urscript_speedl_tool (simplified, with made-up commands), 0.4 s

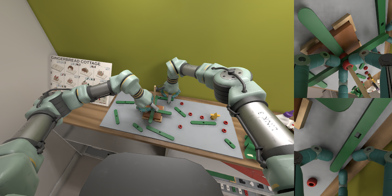R 139 558 525, 1 100 4, 19 -4 98, 39, tips 0 -28 132, 23 14 132, -24 14 132. L 30 510 409, 46 88 14, 18 -24 95, 19, tips 0 20 133, 12 -7 131, -15 -9 133. Base. Camera 566, 0 72 69, 100 0 0

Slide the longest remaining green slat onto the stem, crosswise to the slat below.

right: speedl(in_tool([0.004, 0.000, 0.003, 0.00, 0.00, 0.00]), a=5)
right: rq_move(215)
right: set_thumb([0.000, 0.032, 0.000])
right: set_index([-0.023, -0.013, 0.000])
right: set_middle([0.023, -0.016, 0.001])
left: speedl(in_tool([0.002, -0.001, 0.004, 0.00, 0.00, 0.00]), a=5)
left: rq_move(226)
left: set_thumb([0.000, 0.004, 0.003])
left: set_index([0.000, 0.000, 0.000])
left: set_middle([-0.005, -0.004, 0.002])
set_base([0.000, 0.000, 0.000])
